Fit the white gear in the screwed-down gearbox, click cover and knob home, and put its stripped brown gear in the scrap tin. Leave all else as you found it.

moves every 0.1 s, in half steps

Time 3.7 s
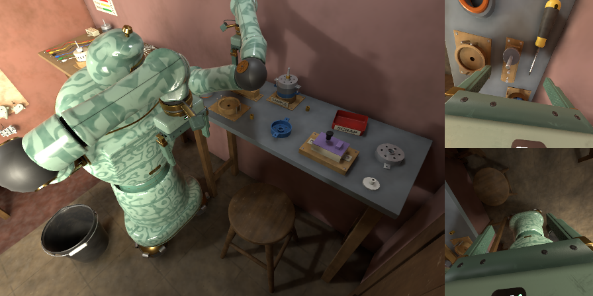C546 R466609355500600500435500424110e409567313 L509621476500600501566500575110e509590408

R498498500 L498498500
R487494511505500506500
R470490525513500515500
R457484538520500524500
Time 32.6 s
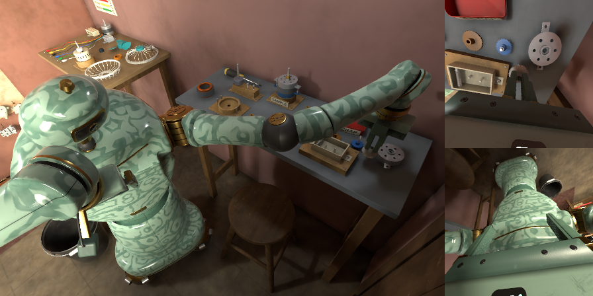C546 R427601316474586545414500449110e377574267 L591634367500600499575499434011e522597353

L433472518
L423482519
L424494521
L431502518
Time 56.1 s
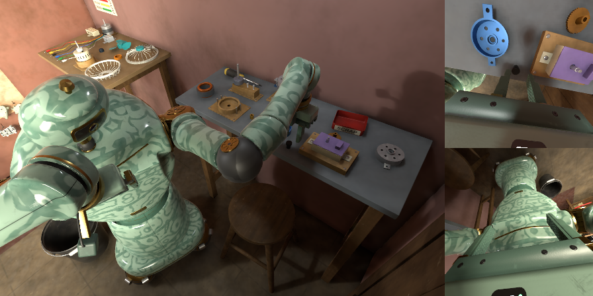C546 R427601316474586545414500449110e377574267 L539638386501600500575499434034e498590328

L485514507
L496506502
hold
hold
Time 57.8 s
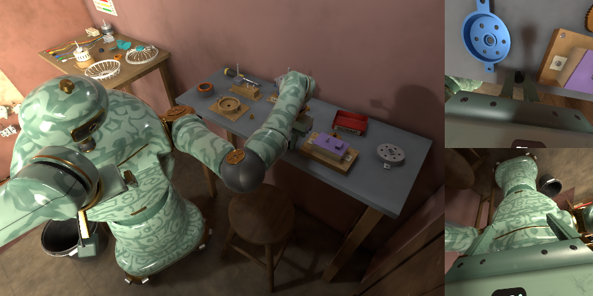C546 R427601316474586545414500449110e377574266 L538646386500600500575500434018e499597326

L514464497
L533448491
L555440485
L572440480
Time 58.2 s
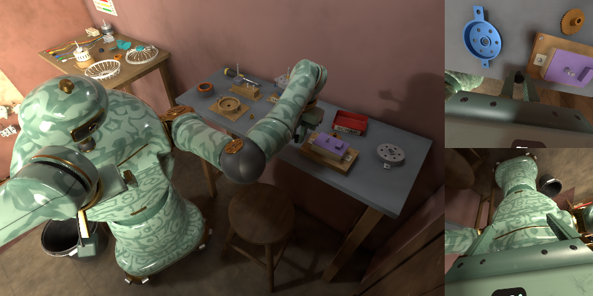C546 R427601316474586545414500449110e377574267 L543638385500600500575500434018e500591329

L582442479
L576452479
L567466482
L545484488
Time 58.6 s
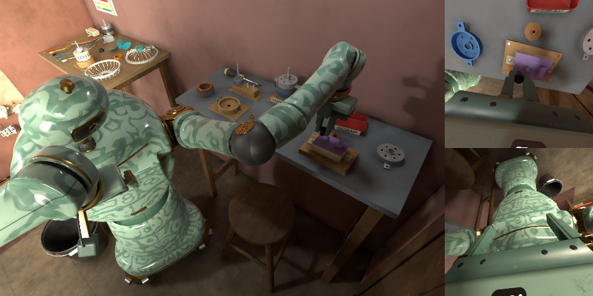C546 R427601316474586545414500449110e377574266 L561626379499600501575501434018e506586337

L524502494
L508510497
hold
hold
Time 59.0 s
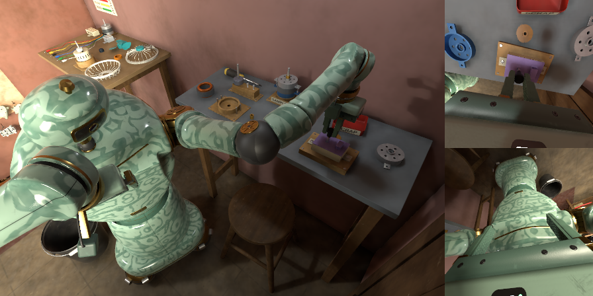C546 R427601316474586545414500449110e377574266 L564627378500600500575500434018e507588338

hold
L498500502
L500502502
L500506502
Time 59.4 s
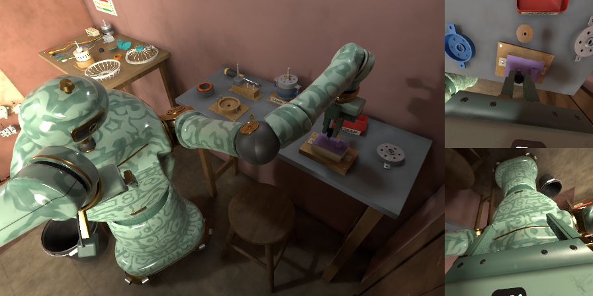C546 R427601316474586545414500449110e377574266 L565628378500600500575500434018e507588338

L500508502
L498510502
L498510500
L498512500
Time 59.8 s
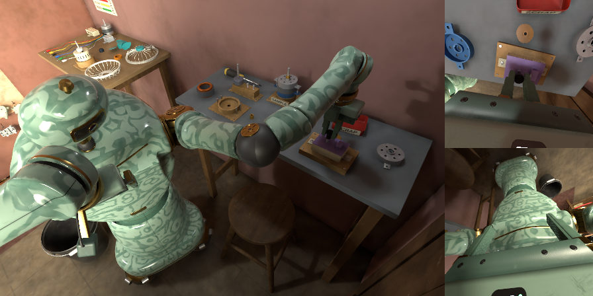C546 R427601316474586545414500449110e377574267 L564630378500600500575500434018e508589337

L500514502
L498512502
L500516502
L500516502
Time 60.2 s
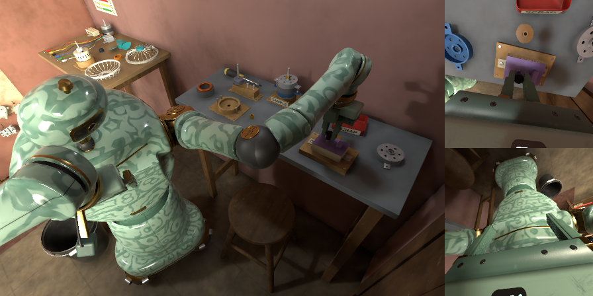C546 R427601316474586545414500449110e377574266 L564631378501600500575500434018e508591337

L500512502
L500506502
L500502502
L498498502
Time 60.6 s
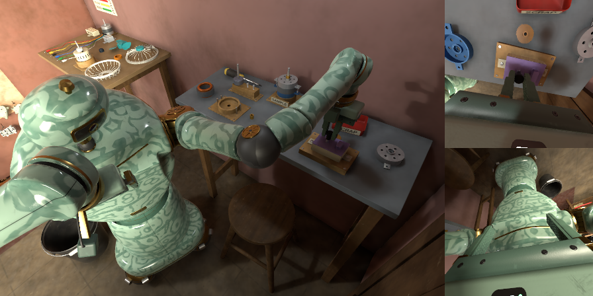C546 R427601316474586545414500449110e377574266 L565631378500600500575500434018e508590337

hold
L498498500
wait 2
L498498500500500500516
hold
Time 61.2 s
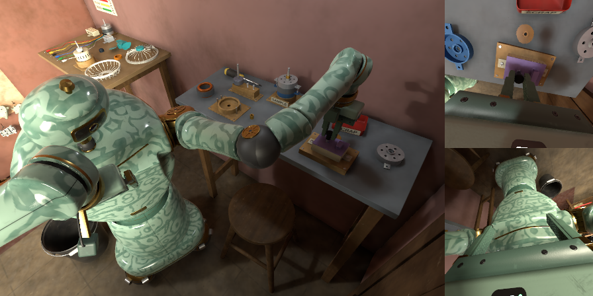C546 R427601316474586545414500449110e377574267 L564630378500600500575500434022e508590337

hold
hold
L500496502
L503486506
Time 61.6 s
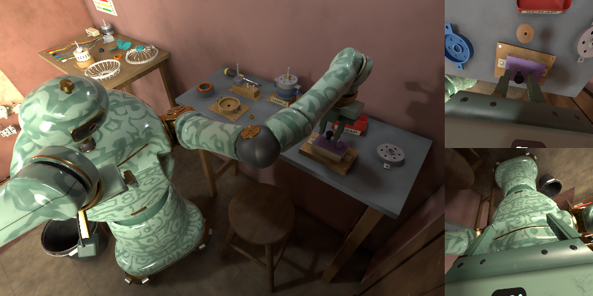C546 R427601316474586545414500449110e377574267 L564630378500600500575500434034e508590337

L507482511500500500488
L516496523
L527514536
L534530545
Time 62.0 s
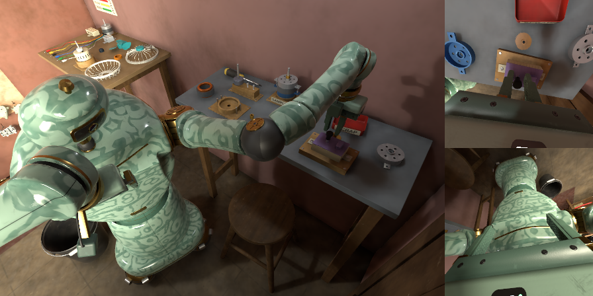C546 R427601316474586545414500449110e377574266 L568630383500600500575500434022e511589341

L536540549
L534542545
L529538538
L518524524
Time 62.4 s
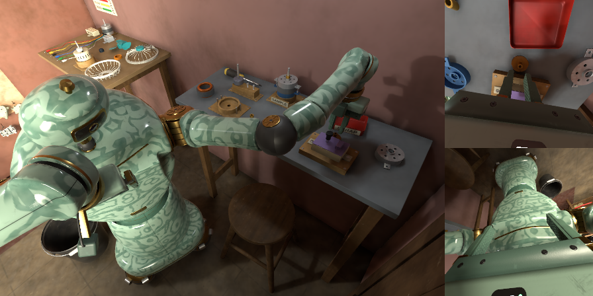C546 R427601316474586545414500449110e377574266 L576638392499600500575501434022e519595349

L507514511
hold
hold
hold
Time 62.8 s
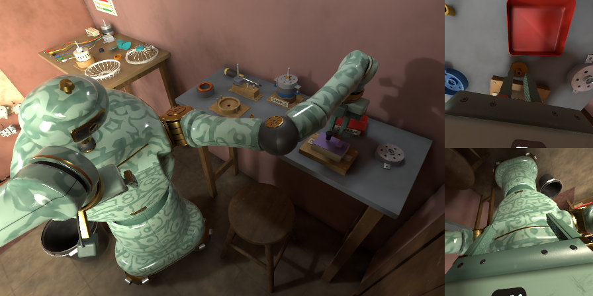C546 R427601316474586545414500449110e377574266 L577640393500600500575500434022e520597350

L500514502
L500528502
L500526500
L498514500500500500478
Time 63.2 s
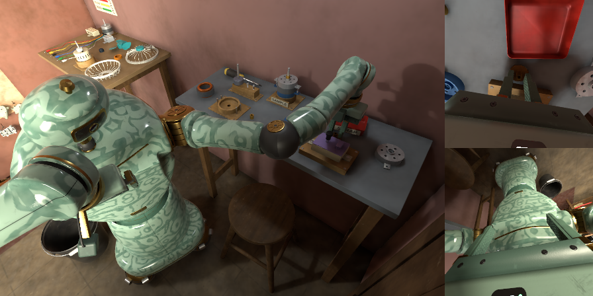C546 R427601316474586545414500449110e377574267 L577645394500600500575500434022e521600350

L498506500
hold
hold
L500500500
L502494502
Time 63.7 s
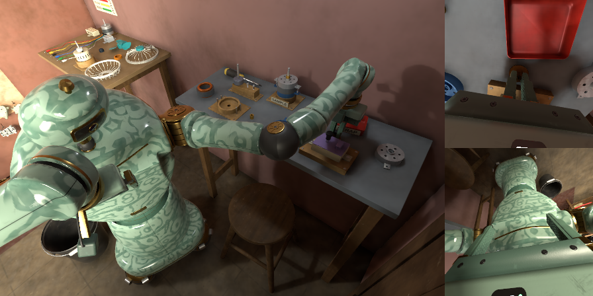C546 R427601316474586545414500449110e377574266 L577645393500600500575500434011e521600350

L504484504500502500500
L505476506500514500500
L505472508500530498500
L507472509500548498500
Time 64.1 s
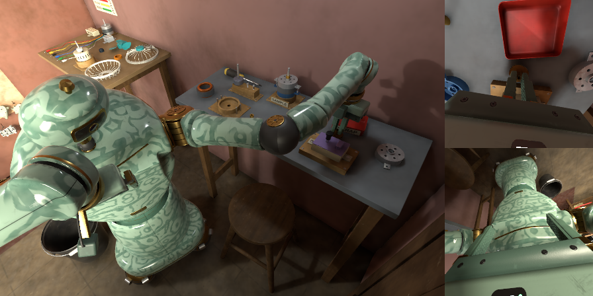C546 R427601316474586545414500449110e377574267 L578641394500600500567500426011e521596352

L511472509500562500500
L513476511500568500500
L515482515500568500500
L522488518500568500500
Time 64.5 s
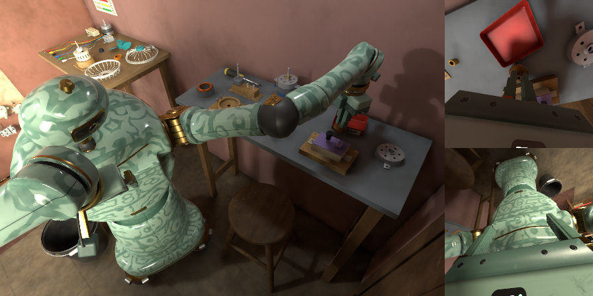C546 R427601316474586545414500449110e377574266 L581636396500600500524500403011e521587358

L526492522500570500500
L528496524500570498500
L528496522500568498500
L526496520500568498500
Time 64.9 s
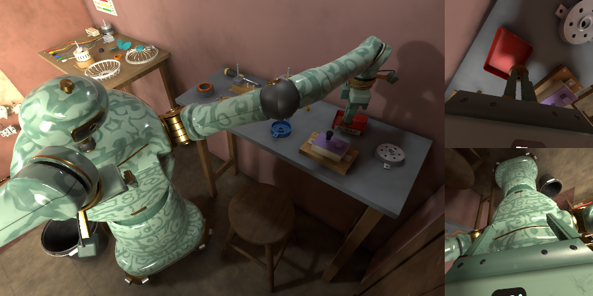C546 R427601316474586545414500449110e377574266 L587635401500600500472500404011e523584369

L524498520500566500500
L520500516500554500500
L513502511500538498500
L508504505500520498500
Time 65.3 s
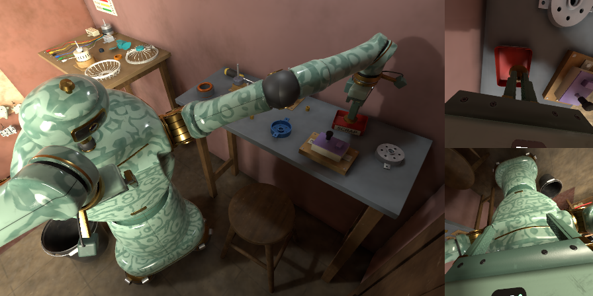C546 R427601316474586545414500449110e377574266 L591635404500600500436500423011e525583377

L504506504
hold
L498500502500500500500
L498498500
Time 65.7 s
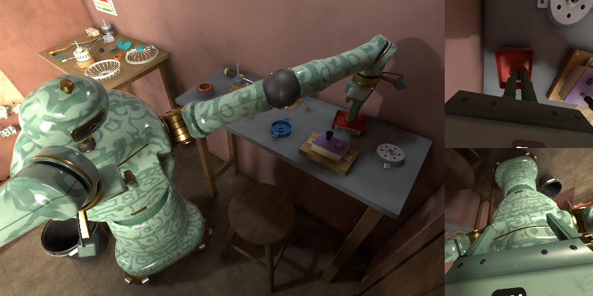C546 R427601316474586545414500449110e377574266 L592636405500600500434500425011e525584378

hold
L500502500
L498518500
L498532502
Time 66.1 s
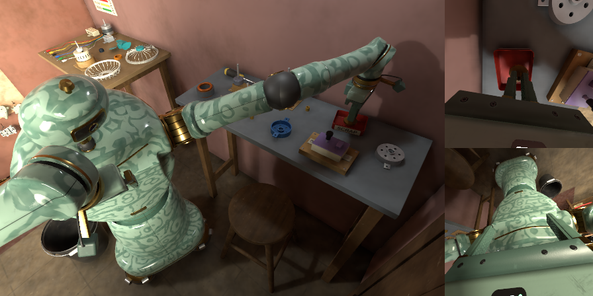C546 R427601316474586545414500449110e377574267 L592639405500600500434500425011e525585377

L500532500
L498524500
L498516500
L498510502500500500511
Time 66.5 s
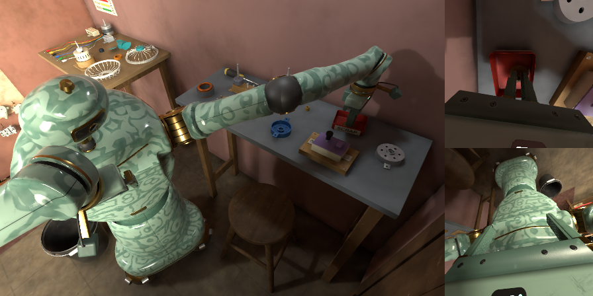C546 R427601316474586545414500449110e377574267 L592644405500600500434500425011e526587376

L500506502
hold
hold
L498492500
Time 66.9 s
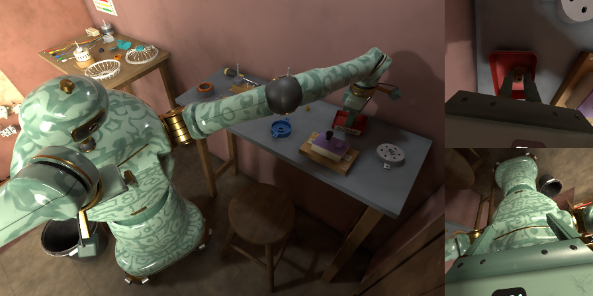C546 R427601316474586545414500449110e377574267 L592645405500600500434500425022e526587376

L498474500
L498454500
L496428502
L490410501500500500540
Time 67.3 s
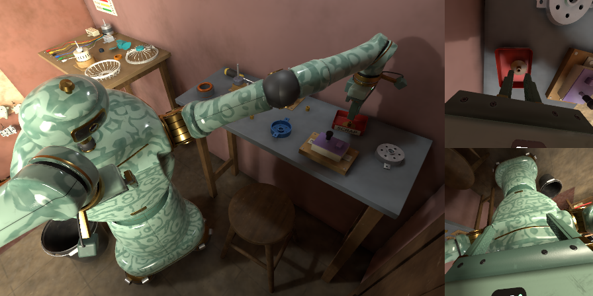C546 R427601316474586545414500449110e377574266 L592635405500600500434500425022e525584378

L472406500500500500540
L458412500500500500540e476460482
L456424500500500500528e480472474
L464440499500500502500e484480481
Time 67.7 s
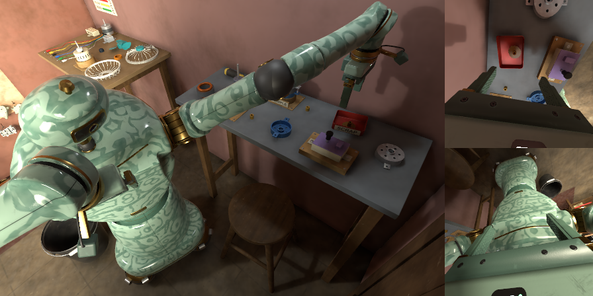C546 R427601316474586545414500449110e377574266 L584615404501600500434501425090e520575375

L478464500e489488493
hold
hold
hold
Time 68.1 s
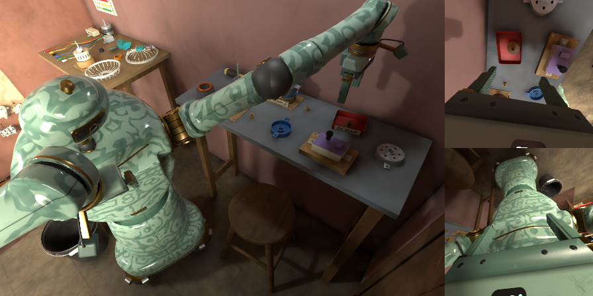C546 R427601316474586545414500449110e377574266 L582612404500600500434500425090e519574374

hold
hold
hold
hold
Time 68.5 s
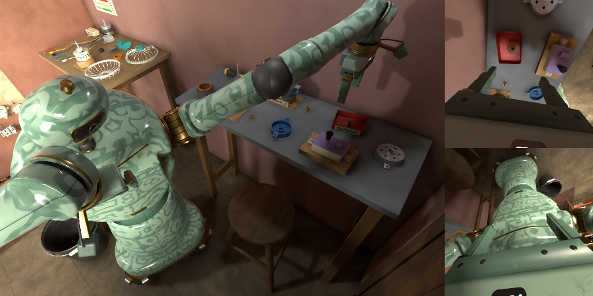C546 R427601316474586545414500449110e377574266 L582612404500600500434500425090e519574374

hold
hold
hold
hold
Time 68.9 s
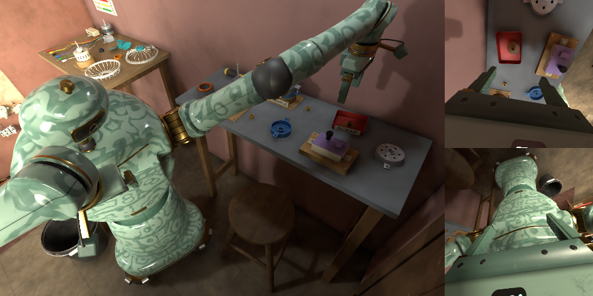C546 R427601316474586545414500449110e377574266 L582612404500600500434500425090e519574374

done
